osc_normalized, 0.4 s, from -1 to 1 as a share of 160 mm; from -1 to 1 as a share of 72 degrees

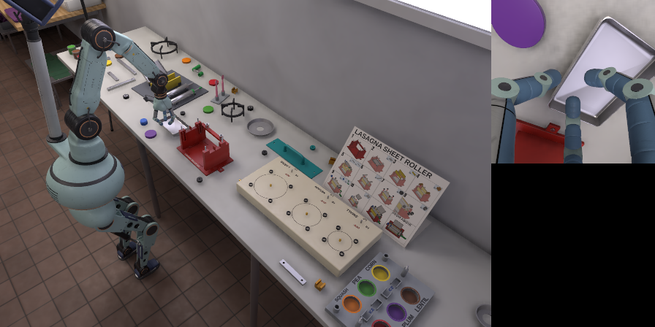R 350 -25 59, 0 0 -100, 100 -9 0, 29, tips 0 -23 146, 19 11 147, -19 11 147. Base. Camera -470 -1411 1250, 51 51 -69, 70 -71 0

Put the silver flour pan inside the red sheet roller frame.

[0.002, -0.001, -0.014, 0.000, 0.000, 0.000, 0.59, 0.000, 0.000, 0.000, 0.000, 0.000, 0.000, 0.000, 0.000, 0.000, 0.000, 0.000, 0.000]
